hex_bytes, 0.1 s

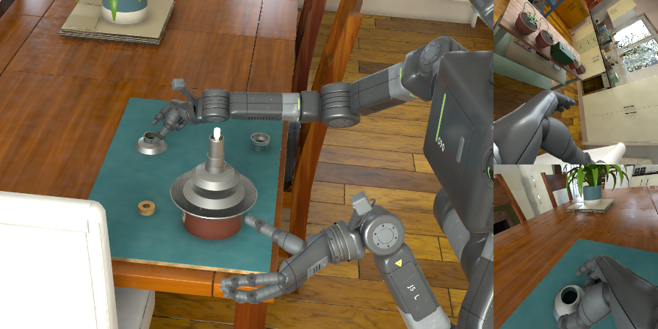R -164 1129 1829, -67 74 -7, -11 0 99, 52, tips 15 1 125, 15 93 126, 7 43 74, -10 40 65, -22 39 59. L 43 827 992, -95 1 31, 28 -41 87, 96, tips 15 12 123, 21 -106 124, 4 -106 125, -13 -107 122, -28 -104 102. Base. Camera 1958, 4 55 83, 100 -6 0

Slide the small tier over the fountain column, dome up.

7EE7FD8468008008009768008368008017D1800800800800800800800800800800800800800800800800000800800800800800800800800800800800800800800800800800800
